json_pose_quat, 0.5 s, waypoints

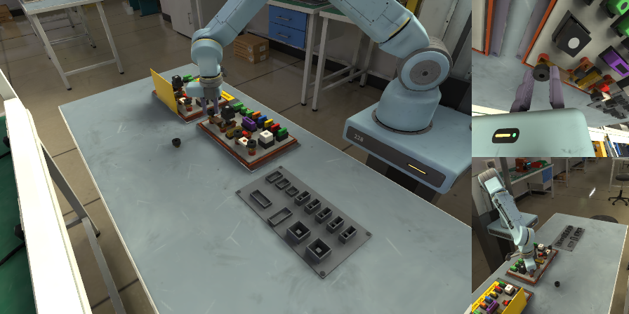R 498 -370 69, 0 0 -100, -73 68 0, 26. Base. Camera 871 320 533, -41 -64 -65, -81 58 -6
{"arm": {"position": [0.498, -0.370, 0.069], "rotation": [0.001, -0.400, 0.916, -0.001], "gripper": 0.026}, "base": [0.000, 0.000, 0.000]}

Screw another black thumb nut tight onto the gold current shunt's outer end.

{"arm": {"position": [0.511, -0.368, 0.068], "rotation": [0.001, 0.140, 0.990, -0.001], "gripper": 0.000}}
